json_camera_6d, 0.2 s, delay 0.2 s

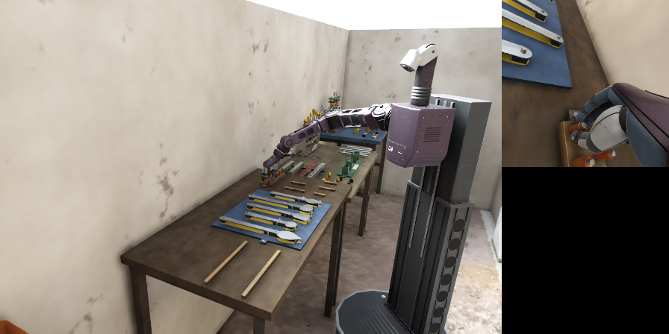R 97 55 1702, -1 95 32, -93 11 -36, 12, tips 13 27 104, 20 52 105, 5 51 105, -8 34 55, -18 33 50. Base. Camera 1462, 1 -95 -32
{"arm": {"position": [0.097, 0.055, 1.702], "rotation": [0.378, 0.301, -0.875, -0.926, 0.109, -0.362], "gripper": 0.012, "thumb": [0.013, 0.027, 0.104], "index": [0.020, 0.052, 0.105], "middle": [0.005, 0.051, 0.105], "ring": [-0.008, 0.034, 0.055], "little": [-0.018, 0.033, 0.050]}, "base": [0.000, 0.000, 0.000]}

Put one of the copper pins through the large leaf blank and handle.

{"arm": {"position": [0.097, 0.054, 1.702], "rotation": [0.378, 0.301, -0.875, -0.926, 0.109, -0.362], "gripper": 0.000, "thumb": [0.013, 0.030, 0.105], "index": [0.020, 0.049, 0.105], "middle": [0.005, 0.045, 0.105], "ring": [-0.008, 0.034, 0.055], "little": [-0.017, 0.032, 0.051]}, "base": [0.000, 0.000, 0.000]}
